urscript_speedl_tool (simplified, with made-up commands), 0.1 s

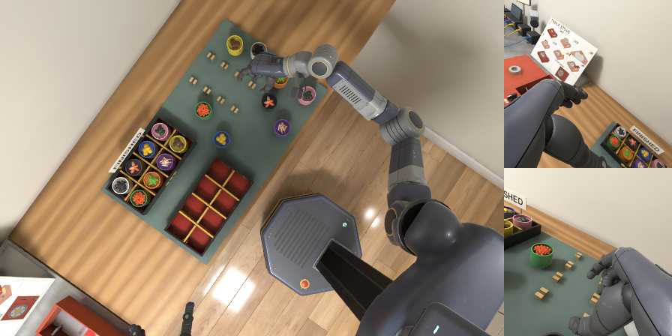R 11 965 301, -38 89 -23, -87 -27 41, 40, tips 15 9 125, 15 85 126, 7 43 74, -10 40 66, -22 39 60. L -168 648 -267, -29 60 75, 92 -4 39, 96, tips 15 12 123, 21 -106 124, 4 -106 125, -13 -107 122, -28 -104 102. Camera 1060, 1 100 5, 100 -1 0

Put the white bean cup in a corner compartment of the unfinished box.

right: speedl(in_tool([-0.153, 0.048, -0.055, 0.00, 0.30, 0.64]), a=5)
right: rq_move(149)
right: set_thumb([0.000, 0.000, 0.000])
right: set_index([0.000, 0.000, 0.000])
right: set_middle([0.000, 0.000, 0.000])
right: set_ring([0.000, 0.000, 0.000])
right: set_little([0.000, 0.000, 0.000])
left: speedl(in_tool([0.000, 0.000, 0.000, 0.00, 0.00, 0.00]), a=5)
left: rq_move(0)
left: set_thumb([0.000, 0.000, 0.000])
left: set_index([0.000, 0.000, 0.000])
left: set_middle([0.000, 0.000, 0.000])
left: set_ring([0.000, 0.000, 0.000])
left: set_little([0.000, 0.000, 0.000])
